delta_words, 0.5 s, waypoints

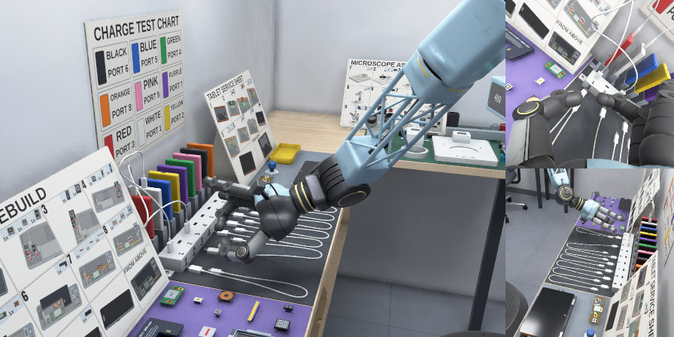R -66 483 872, -87 48 8, -16 -44 88, 21, tips 0 -23 158, 30 122 159, 0 21 160, -30 125 157. Base. Camera 574, 0 36 93, 100 -1 0

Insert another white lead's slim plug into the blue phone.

R right 6 down 4 tipaway 15 ccw 30 tipright 10 open 1t500500500i500503497m500501500r500500500 B500500500
